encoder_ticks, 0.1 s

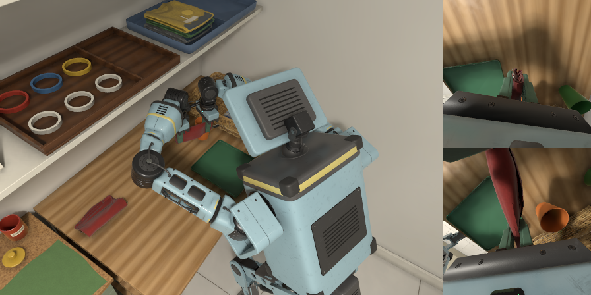R joints 135 -1 -82 65 97 -101 -16, 545 54 954, -1 1 -100, 100 -9 -1, 12. L joints 142 34 -95 89 105 -96 139, 560 186 954, 0 0 -100, 100 -8 0, 18. Torso joints 299. Base. Camera -200 623 1867, 50 -45 -74, -61 -79 7
3579,2032,1113,2790,3157,897,1860,12,3665,2440,970,3055,3241,953,3635,18,299,0,0,2048

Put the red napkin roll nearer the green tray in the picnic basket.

3580,2033,1113,2791,3156,897,1862,10,3665,2441,971,3057,3240,953,3633,16,299,0,0,2047
